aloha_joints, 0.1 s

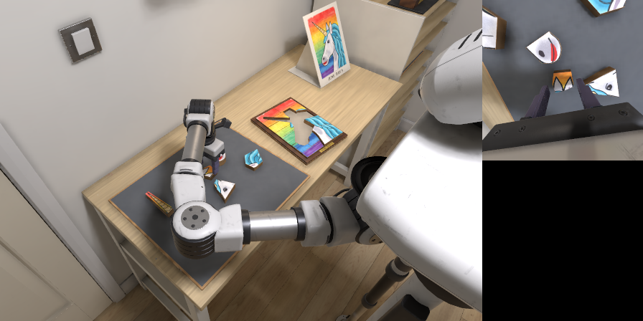R joints -56 93 90 106 87 90 32, 730 24 53, 0 0 -100, -99 -13 0, 53. Torso joints 531. Base. Camera 188 458 842, 45 -49 -74, -74 -67 0
[-0.971, 1.617, 1.567, 1.843, 1.523, 1.564, 0.566, 0.48, 0.531, 0.000, 0.000, 0.000]

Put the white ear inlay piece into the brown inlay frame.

[-0.971, 1.612, 1.574, 1.843, 1.529, 1.559, 0.566, 0.48, 0.531, 0.000, 0.000, 0.000]
